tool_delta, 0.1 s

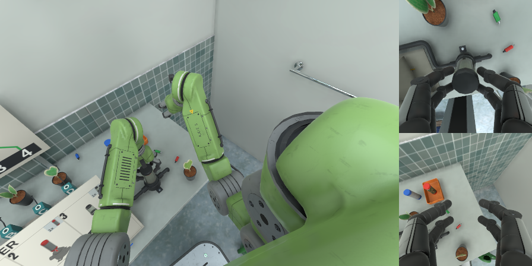R -97 530 524, -27 82 50, 89 0 46, 50, tips 19 -33 147, 18 33 147, -18 33 147, -18 -33 147. L -210 678 327, 0 100 0, 83 0 55, 41, tips 19 28 146, 18 -29 146, -18 -28 146, -18 28 146. Base. Camera 818, 0 80 60, 100 0 0

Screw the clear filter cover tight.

R500500500500500500501t500500500i500500500m500500500r500500500 L501499501500500445502t500501500i500499500m500499500r500502500 B500500500
